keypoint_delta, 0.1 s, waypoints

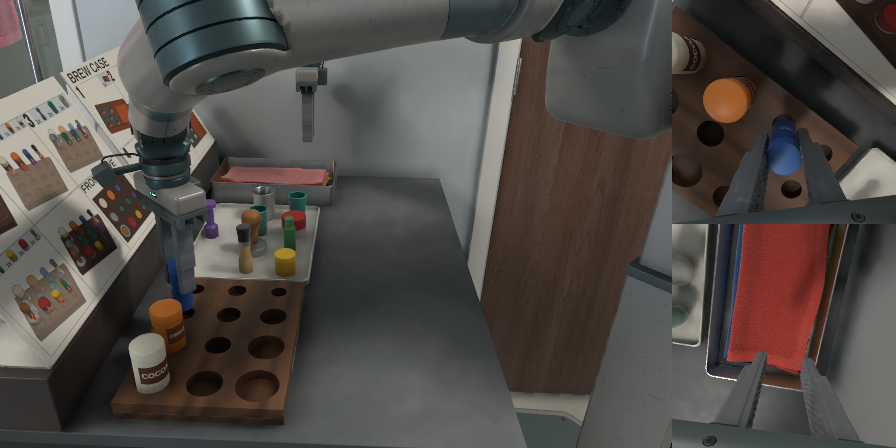R -62 428 1314, 0 100 0, 3 0 100, 39. L -236 476 732, 0 100 -1, -69 0 72, 31. Base. Camera 571, 1 46 89, 100 -1 0

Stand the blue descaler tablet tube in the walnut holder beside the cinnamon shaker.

R500500500 L499506499505500498498500505 B500500500
